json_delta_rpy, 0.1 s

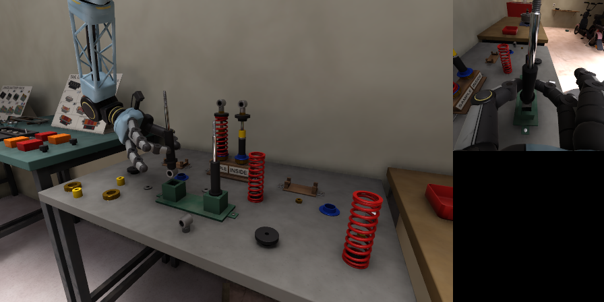R 654 135 163, -8 -93 -36, -100 9 0, 17, tips 0 -22 175, 30 97 176, 0 19 177, -30 95 177. Camera 141 -244 343, 89 35 -30, 37 -93 0

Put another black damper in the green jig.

{"arm": {"position": {"x": 0.0, "y": -2.1, "z": -5.9}, "rotation": {"roll": 0.0, "pitch": 0.0, "yaw": -2.0}, "grip": 0.01}}
